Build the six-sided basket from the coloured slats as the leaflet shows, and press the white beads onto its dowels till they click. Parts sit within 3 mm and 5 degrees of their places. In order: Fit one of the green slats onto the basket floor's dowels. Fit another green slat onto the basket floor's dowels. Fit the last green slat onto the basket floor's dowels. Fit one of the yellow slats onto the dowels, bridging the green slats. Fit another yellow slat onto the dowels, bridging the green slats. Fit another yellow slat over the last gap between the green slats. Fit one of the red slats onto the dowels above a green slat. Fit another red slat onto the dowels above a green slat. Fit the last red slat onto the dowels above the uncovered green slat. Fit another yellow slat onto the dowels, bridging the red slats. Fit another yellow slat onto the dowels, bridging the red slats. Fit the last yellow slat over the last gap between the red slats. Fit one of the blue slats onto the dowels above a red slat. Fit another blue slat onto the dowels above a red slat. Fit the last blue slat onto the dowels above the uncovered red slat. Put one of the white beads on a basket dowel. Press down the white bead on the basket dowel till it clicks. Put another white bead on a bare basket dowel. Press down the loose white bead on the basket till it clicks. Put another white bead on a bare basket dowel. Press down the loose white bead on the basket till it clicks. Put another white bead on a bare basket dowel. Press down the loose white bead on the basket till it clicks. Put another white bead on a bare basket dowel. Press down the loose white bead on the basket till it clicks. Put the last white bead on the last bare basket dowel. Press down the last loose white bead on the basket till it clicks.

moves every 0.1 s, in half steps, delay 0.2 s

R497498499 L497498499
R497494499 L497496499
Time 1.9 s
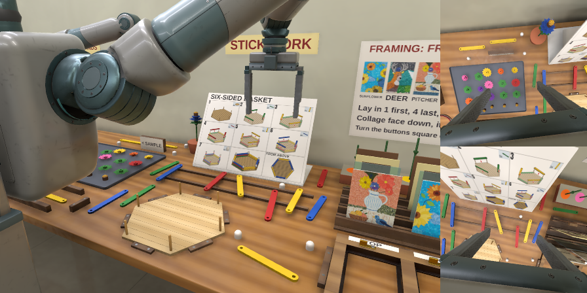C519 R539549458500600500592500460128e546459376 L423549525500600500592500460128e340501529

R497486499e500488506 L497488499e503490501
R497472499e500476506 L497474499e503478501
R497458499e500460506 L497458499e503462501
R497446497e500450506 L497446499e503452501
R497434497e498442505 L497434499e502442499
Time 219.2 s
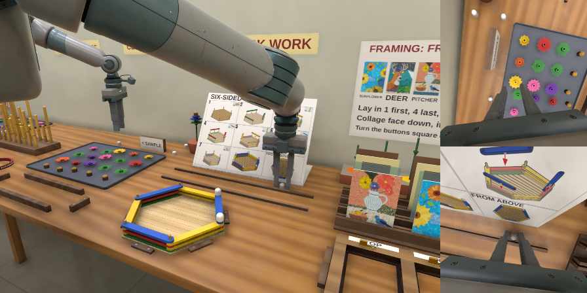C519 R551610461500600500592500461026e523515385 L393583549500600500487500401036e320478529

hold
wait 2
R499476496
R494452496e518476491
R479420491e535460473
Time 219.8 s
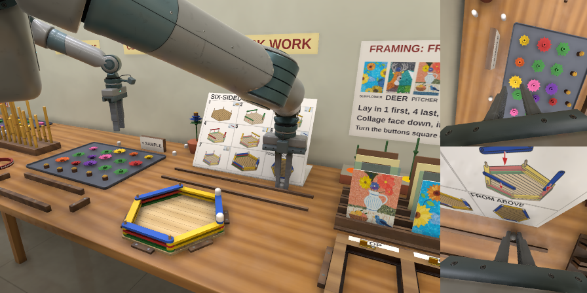C519 R551610461500600500592500461017e523515385 L393583549500600500487500401036e320478529

R454402486e541454458
R413408476e541464445
R377428467e532480444
R348456459e520498451
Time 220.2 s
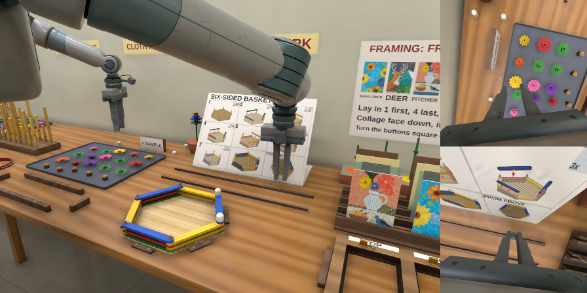C519 R545596460501600500592499461017e529508378 L394583549500600500487500401036e320478529

R336476455e508512465
R329490453e499522477
R327496454e492528490
R327500454e486532501
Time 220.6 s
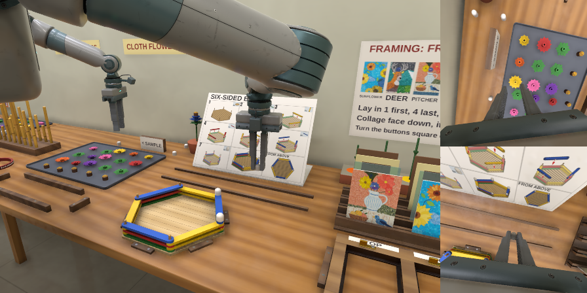C519 R520590454501600501592499461017e532509370 L393583549500600500487500401036e320478529

R327500454
R327500454
R327500454
R328498456
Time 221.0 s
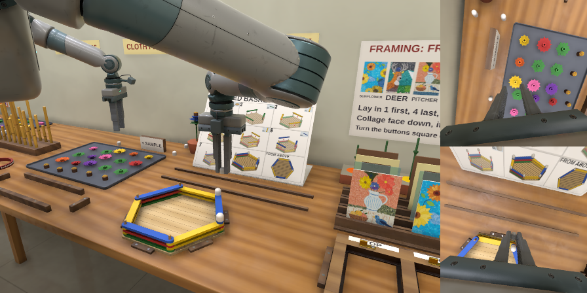C519 R493591447501600500592499461017e530514370 L393583549500600500487500401036e320478529

R332500455e453546551
R339500458
R351502460
R373506466
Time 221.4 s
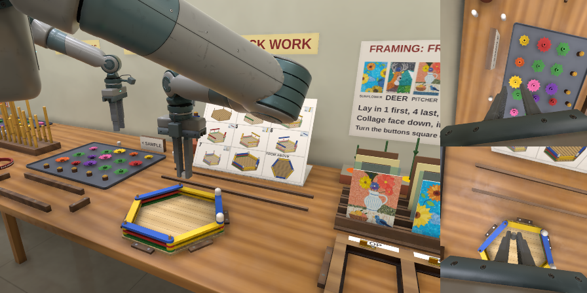C519 R469591441501600500592500461017e523522378 L393583549500600500487500401036e320478529

R397510472
R425514480
R449516486
R470516490
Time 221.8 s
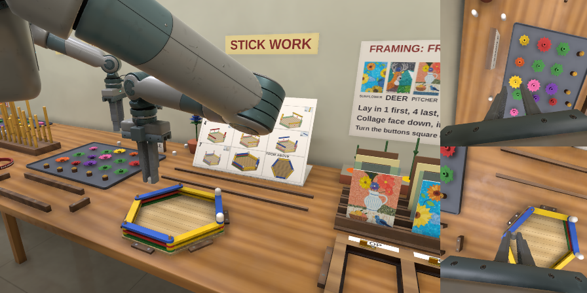C519 R448592436500600500592500461017e514529384 L393583549500600500487500401036e320478529

R486514492
hold
hold
hold
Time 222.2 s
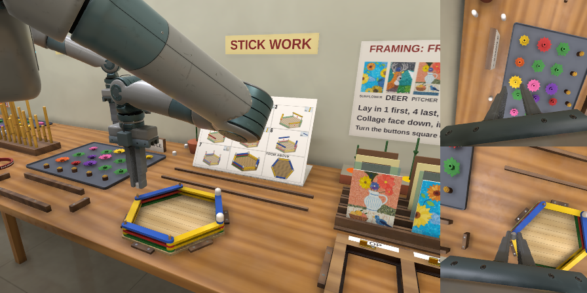C519 R443595435500600500592500461017e512532385 L394583549500600500487500401036e320478529

R499500498
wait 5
R499500496
R497502493
R496504489
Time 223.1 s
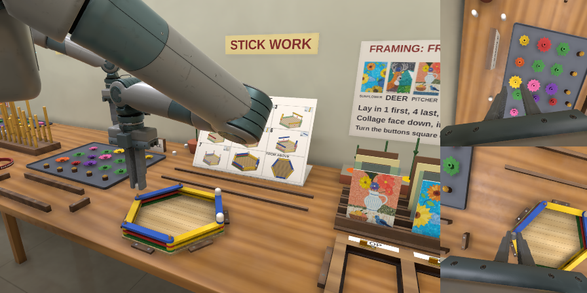C519 R443595435500600500592500461017e512532385 L393583549500600500487500401036e320478529

R497506486
R497508486
R497508488
R497510493
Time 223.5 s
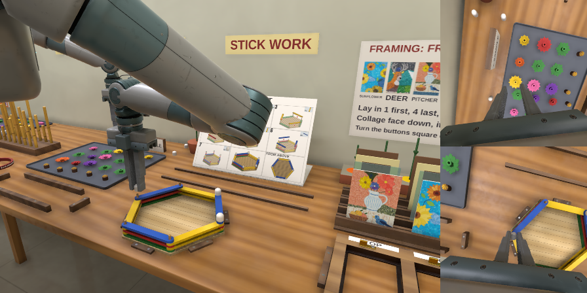C519 R443597433500600500592500461017e511533384 L393583549500600500487500401036e320478529

R499510496
R499512498
R501514497
R500514496
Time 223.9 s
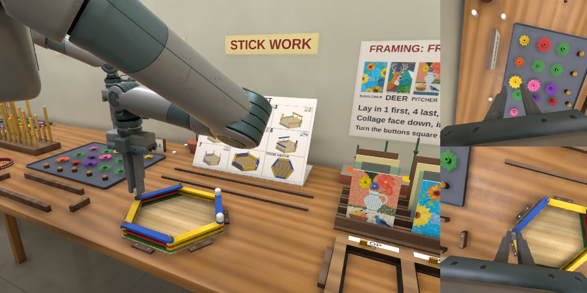C519 R442598432500600500592500461017e511534383 L393583549500600500487500401036e320478529

R500514496
hold
hold
hold
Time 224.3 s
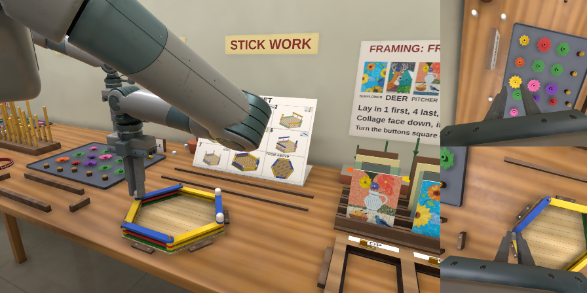C519 R442600432500600500592500461017e511535382 L393583549500600500487500401036e320478529

hold
R499500498500500500510
hold
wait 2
R499496498
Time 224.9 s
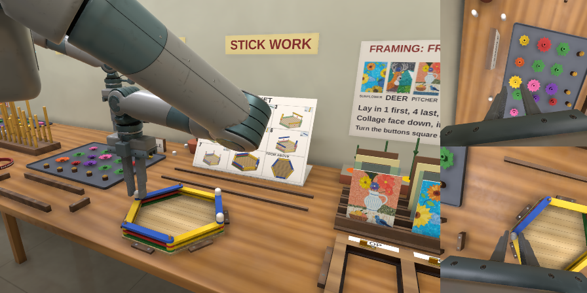C519 R442601432500600500592500461027e511535382 L393583549500600500487500401036e320478529

R499482498
R499464498e508480514
R501462497
R499472498
R501486497
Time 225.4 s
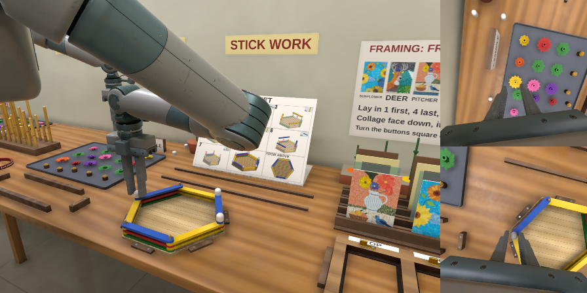C519 R442597432500600500592500461027e512533384 L393583549500600500487500401036e320478529

hold
hold
R499498498500500500481
hold
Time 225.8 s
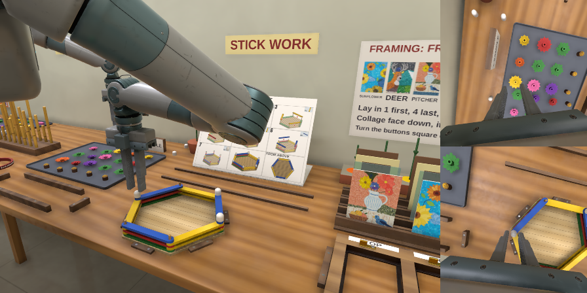C519 R442595432500600500592500461027e512532384 L393583549500600500487500401036e320478529

hold
hold
hold
R499506496
R499514496
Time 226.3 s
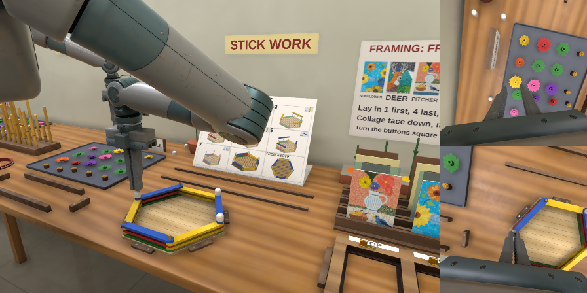C519 R442595433500600500592500461005e512532384 L393583549500600500487500401036e320478529

R500526496
R501532497
R501530497
hold
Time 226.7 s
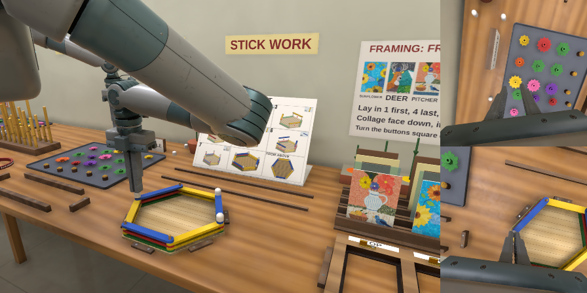C519 R442597432500600500592500461005e511533384 L393583549500600500487500401036e320478529

R501526497500500500500
hold
hold
hold
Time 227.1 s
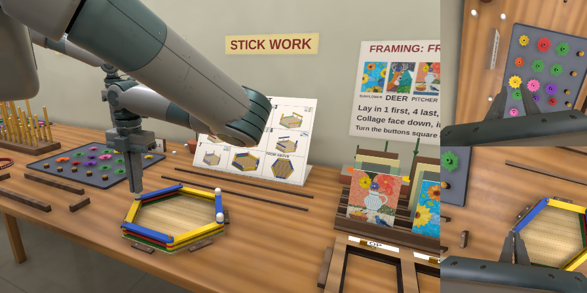C519 R442597432500600500592500462005e511533384 L393583549500600500487500401036e320478529

R501506497 L492502518
R505486496500500500531 L480508542
R526468494 L464516579
R553454492 L450524603
R593452485 L443534617e517506506
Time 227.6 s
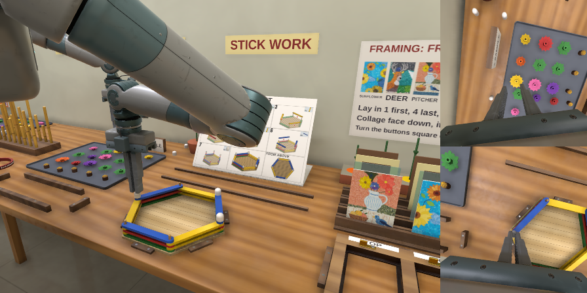C519 R443596432500600500592500462036e512532383 L391585555500600499487499401036e320478529

R627464480 L444544614502500499500e533512513
R655472478 L455554593
R665478478 L469558568
R669480476e572430392 L481554540
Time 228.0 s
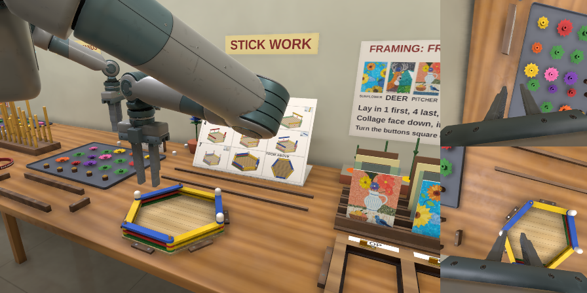C519 R461589430500600500592500462036e524524373 L382592573500600499487499401036e324480530

R671482476e560430397 L490544519
R671482476 L494530507
R669484476 L498520501
R663484477 L499510498
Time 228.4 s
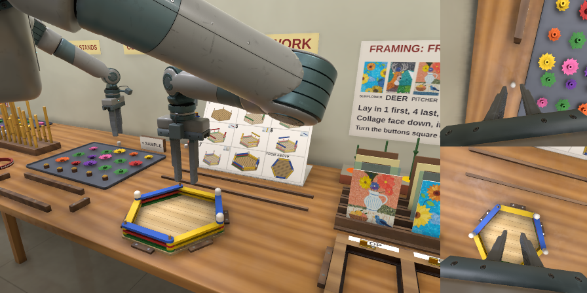C519 R489587427500600500592500462036e534513355 L380600578500600499487499401036e328483532

R653486479
R632486480
R607488483
R579490488
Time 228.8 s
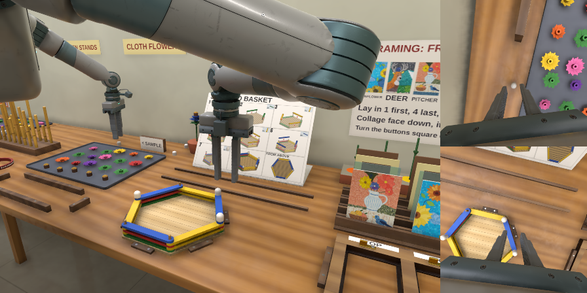C519 R511585424500600500592500462036e539505343 L380602579500600500487500401036e329484532

R557494491
R536496494
R524498495
hold
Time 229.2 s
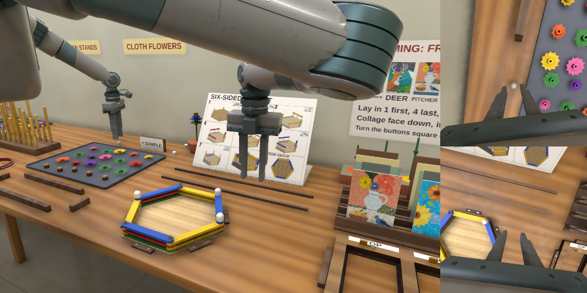C519 R525583422500600500592500462036e540503339 L380602579500600500487500401036e329484532

hold
hold
R501498497
hold
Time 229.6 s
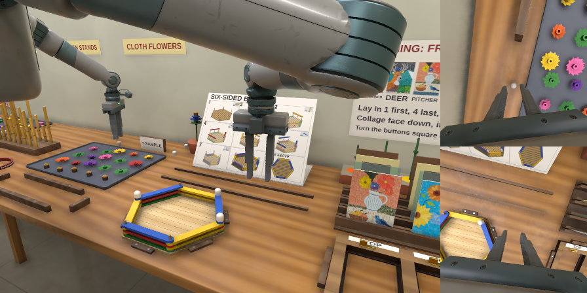C519 R527583422500600500592500462036e540502338 L380602579500600500487500401036e329484532

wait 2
L501514497500500500491
L501530497
L500542496
L501544497
L501532497
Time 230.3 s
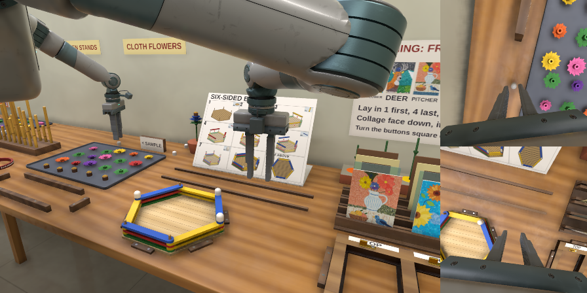C519 R527583422500600500592500462036e540502338 L380606578500600500487500401027e331486532

hold
L501504497
hold
L501498497502500499473
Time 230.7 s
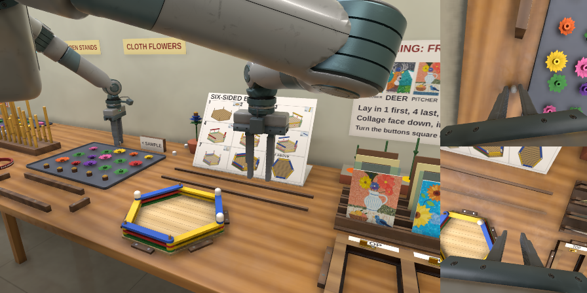C519 R527583422500600500592500462036e540502338 L380610579500600500487500401027e333488532

hold
hold
hold
hold
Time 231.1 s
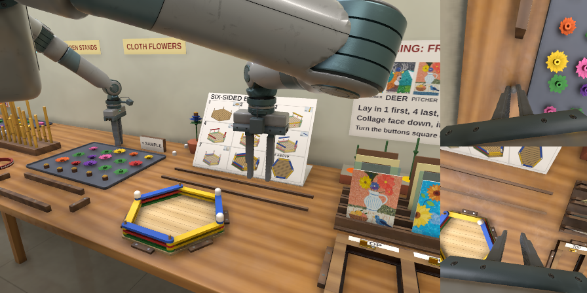C519 R527583422500600500592500462036e540502338 L380610578500600500487500401017e332488532

hold
L499476496
L500452494
L506420478
L515404456
L530408417
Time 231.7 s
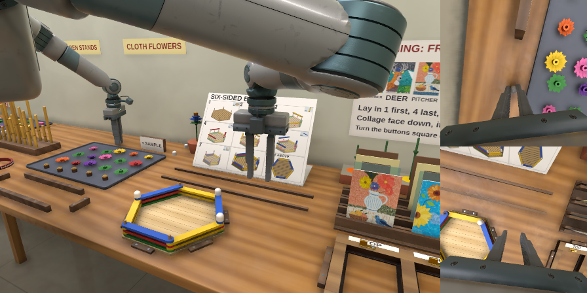C519 R527583422500600500592500462036e540502338 L380604578500600501487501401017e329485532

L540426383498500501500
L551452357e476478492
L557474344
L558488337
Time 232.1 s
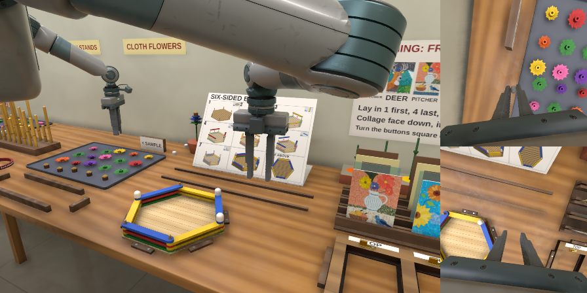C519 R527583422500600500592500462036e540502338 L385593565500600501487501401017e321480529

L558496335
L558498335
L560498335e550514519
L560498335
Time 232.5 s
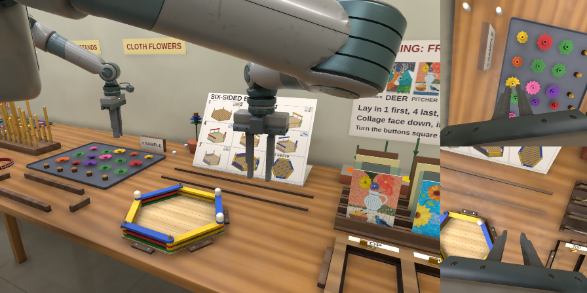C519 R527583422500600500592500462036e540502339 L396591537500600501487501401017e322480530

L560498337
L558498337
L560498337
L560498337e626548519
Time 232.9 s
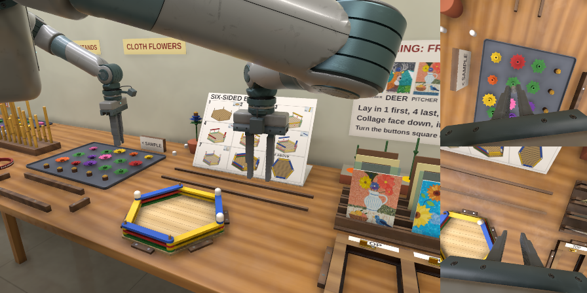C519 R527583422500600500592500462036e540502339 L406591510500600501487501401017e334484533

L563498338e646556511
L565498339e660564502
L568498340e672570488
L568498340e678576473
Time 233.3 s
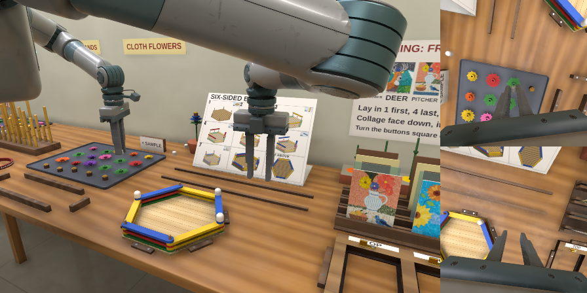C519 R527583422500600500592500462036e540502339 L414591488500600500487500401017e356493536

L566498341e683574458
L562498340
L558498337
L553498335
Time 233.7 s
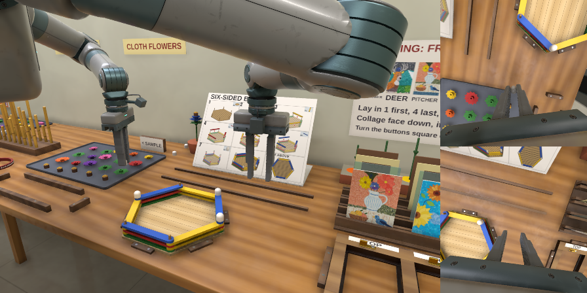C519 R527583422500600500592500462036e540502339 L426591462500600500487500401017e385505530

L551498334
L547498335e654568379
L547498335e642560369
R497498499 L546502344e624550367
